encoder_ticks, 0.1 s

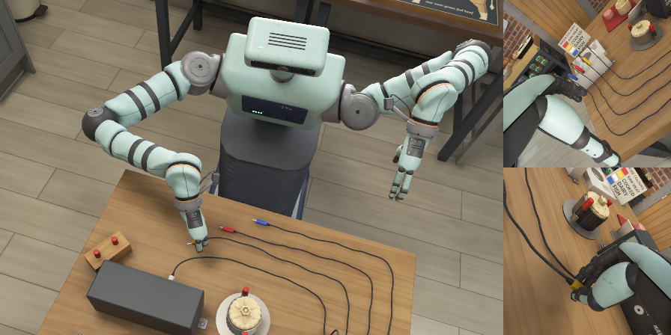R joints 93 63 -53 114 94 -88 69, 584 -102 54, 0 0 -100, 88 48 0, 7, tips 12 27 104, 20 46 105, 5 47 104. L joints 65 140 -8 120 151 -83 58, 418 308 275, 0 0 -100, -100 0 0, 81, tips 13 10 103, 18 -89 104, 3 -90 105. Torso joints 82. Base. Camera 1040 31 1110, -56 -4 -83, -21 97 9
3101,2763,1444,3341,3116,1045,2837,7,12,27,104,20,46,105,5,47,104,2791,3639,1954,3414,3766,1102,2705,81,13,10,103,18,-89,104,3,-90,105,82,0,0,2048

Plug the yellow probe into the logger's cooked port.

3085,2735,1480,3257,3180,1099,2595,0,20,68,78,14,23,92,4,27,92,2791,3639,1954,3414,3766,1102,2705,81,13,10,103,18,-89,104,3,-90,105,81,0,0,2048
